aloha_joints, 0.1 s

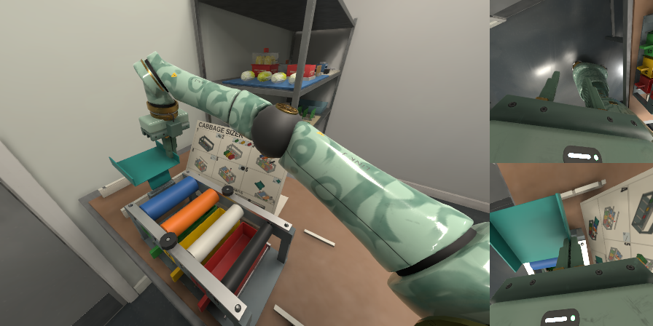R joints 113 1 -79 40 -133 117 154, 671 -47 227, 17 8 -98, 45 -90 1, 2. L joints 135 67 -94 114 -120 138 -5, 420 327 260, -1 0 -100, -4 -100 0, 44. Torso joints 235. Base. Head -28 33. Camera 191 -42 468, 74 -39 -55, -47 -88 0
[2.351, 1.166, -1.644, 1.984, -2.089, 2.407, -0.084, 0.40, 1.980, 0.022, -1.383, 0.706, -2.326, 2.042, 2.686, 0.02, 0.235, 0.000, 0.000, 0.000, -0.488, 0.578]

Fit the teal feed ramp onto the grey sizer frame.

[2.351, 1.166, -1.644, 1.984, -2.089, 2.407, -0.084, 0.40, 1.965, 0.040, -1.373, 0.753, -2.331, 2.030, 2.727, 0.00, 0.235, 0.000, 0.000, 0.000, -0.487, 0.578]
